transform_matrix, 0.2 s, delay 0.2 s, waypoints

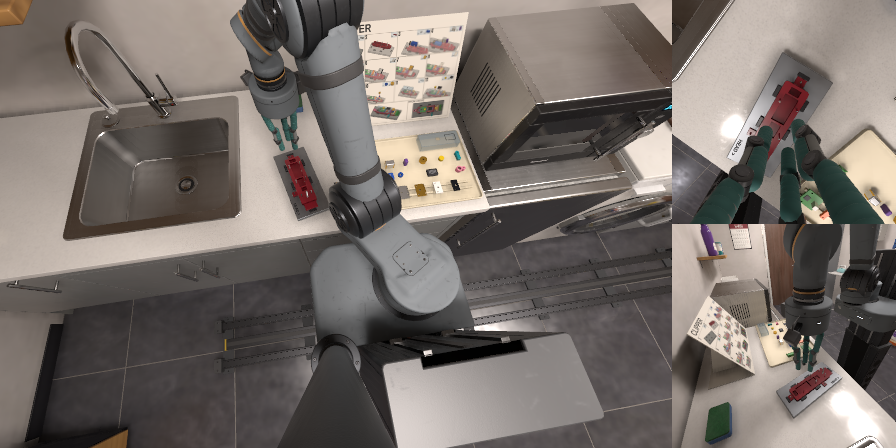R 488 221 162, -1 0 -100, 100 -7 -1, 26. Base. Camera -5 161 768, 36 -5 -93, -15 -99 0
matrix: 0.067 0.998 -0.006 0.488 0.998 -0.067 -0.003 0.221 -0.003 -0.006 -1.000 0.162; gripper: 0.026
base: 0.000 0.000 0.000

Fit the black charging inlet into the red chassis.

matrix: -0.331 0.944 -0.002 0.495 0.944 0.331 0.002 0.199 0.002 -0.002 -1.000 0.162; gripper: 0.025
